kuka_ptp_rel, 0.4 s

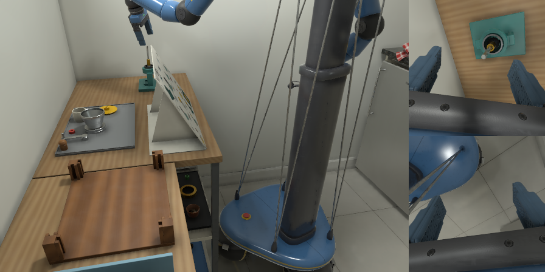R joints -1 -36 86 0 -45 131, 143 -215 739, 10 0 -99, 76 -64 8, 94. L joints 26 36 74 19 -108 27, 608 399 1096, 14 -28 -95, -71 64 -29, 94. Torso joints 845. Base. Camera -874 897 1420, 77 -41 -49, -48 -88 -2

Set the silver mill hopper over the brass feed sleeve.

R: PTP_REL {A1 -0.72, A2 -0.02, A3 0.04, A4 -0.15, A5 -0.02, A6 0.82}
L: PTP_REL {A1 3.96, A2 1.30, A3 -4.24, A4 -1.82, A5 -1.67, A6 -21.16}
